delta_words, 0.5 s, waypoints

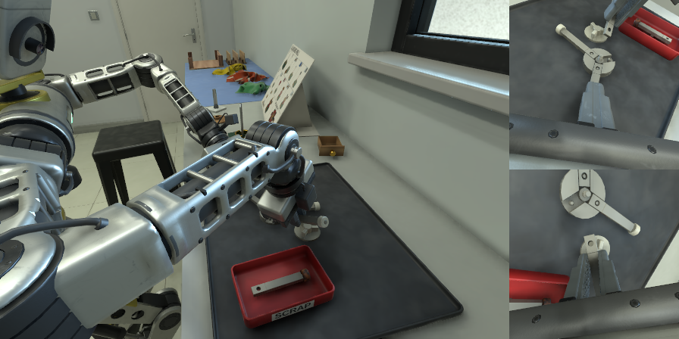R 71 353 382, 26 91 31, 54 -40 74, 13. L -29 361 511, 58 55 -60, -72 0 -69, 0. Base. Camera 414, -2 53 85, 100 4 0

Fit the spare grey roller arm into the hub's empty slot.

R left 45 away 15 tipaway 21 cw 53 tipleft 27 close 13 L up 1 B500500500
